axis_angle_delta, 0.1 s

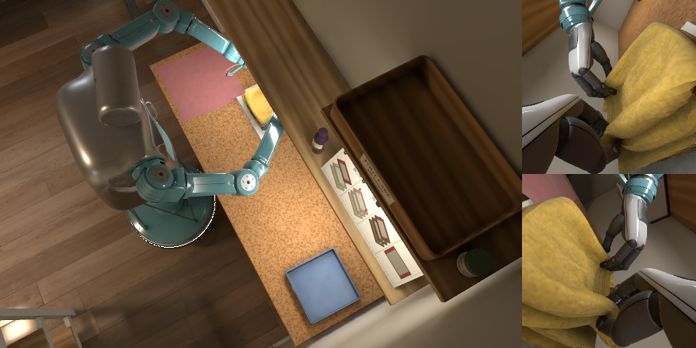R 653 -57 86, 46 4 -89, 33 92 21, 2, tips 17 42 122, 23 60 125, 4 59 125. L 644 72 84, 46 0 -89, -42 88 -22, 2, tips 15 -43 121, 20 -60 125, 5 -60 125. Base. Camera 173 -729 1698, 14 27 -95, 88 -47 -1

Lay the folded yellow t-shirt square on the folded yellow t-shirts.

right position: 0.3 -0.1 -0.7; rotation: -0.01 1.00 0.00 3.6; gripper: 0.0; thumb: 0.2 2.0 -0.9; index: -0.3 -1.8 -0.7; middle: 0.1 -1.1 -0.5
left position: -0.3 -0.7 -1.3; rotation: -0.06 0.99 -0.10 4.8; gripper: 0.0; thumb: 0.3 -1.8 -0.8; index: 0.0 1.7 -0.6; middle: 0.0 0.8 -0.4
base: 0.0 0.0 0.0
